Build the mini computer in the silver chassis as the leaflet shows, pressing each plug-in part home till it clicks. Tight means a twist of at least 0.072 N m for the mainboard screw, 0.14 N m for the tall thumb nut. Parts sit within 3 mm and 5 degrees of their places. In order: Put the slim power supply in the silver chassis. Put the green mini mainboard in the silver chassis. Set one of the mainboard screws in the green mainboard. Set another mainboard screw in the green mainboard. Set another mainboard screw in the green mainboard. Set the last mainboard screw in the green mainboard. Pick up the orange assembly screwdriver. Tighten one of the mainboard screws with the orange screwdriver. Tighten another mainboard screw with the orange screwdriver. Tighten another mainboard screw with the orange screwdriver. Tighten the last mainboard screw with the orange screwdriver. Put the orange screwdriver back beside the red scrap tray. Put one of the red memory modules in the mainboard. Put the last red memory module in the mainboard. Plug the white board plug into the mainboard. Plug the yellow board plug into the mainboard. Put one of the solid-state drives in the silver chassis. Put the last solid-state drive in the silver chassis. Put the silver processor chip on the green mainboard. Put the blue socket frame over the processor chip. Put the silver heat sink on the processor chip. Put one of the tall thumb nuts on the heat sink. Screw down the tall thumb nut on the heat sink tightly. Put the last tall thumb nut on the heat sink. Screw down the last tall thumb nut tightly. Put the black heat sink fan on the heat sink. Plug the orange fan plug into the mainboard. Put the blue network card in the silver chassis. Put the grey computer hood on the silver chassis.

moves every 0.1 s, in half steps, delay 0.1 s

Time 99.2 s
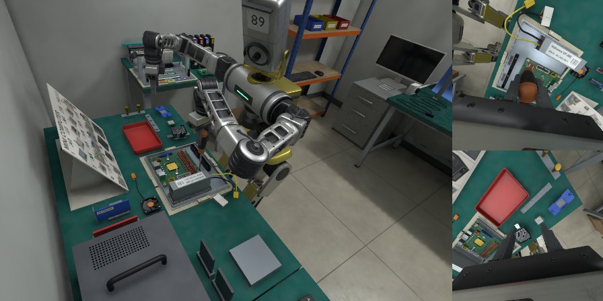C540 R440642508500600500496500600052e460609573 L498648434500600500442500419028e530606370

L501500502500396500500e506480498
L500498500500390500500
L500498500500388500500
L498500501500388500500
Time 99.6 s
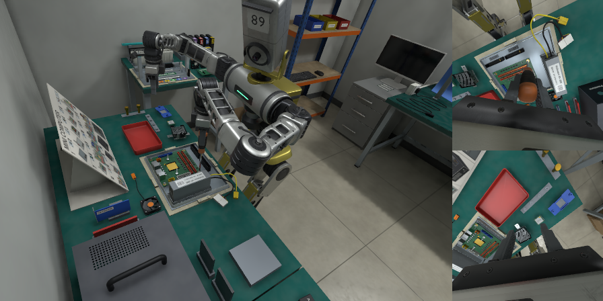C540 R440642508500600500496500600052e460609573 L498648434500600500515500401028e531602370

L500500500500388500500e506478499
L500500500500388500500
L500498500500390500500
L498500501502390499500
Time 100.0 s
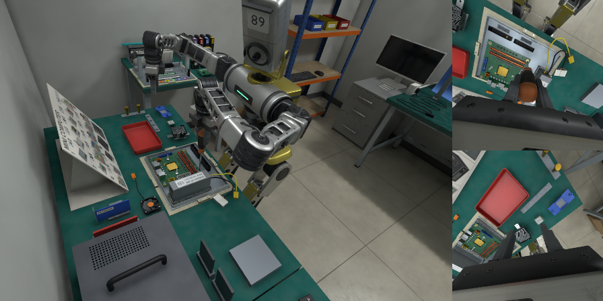C540 R440642508500600500496500600052e460609573 L498648434500600500584500445028e532598370

L498500501500388500500e505476502
L499500498500388500500
L500498500500390500500
L500500500502390499500e506478504
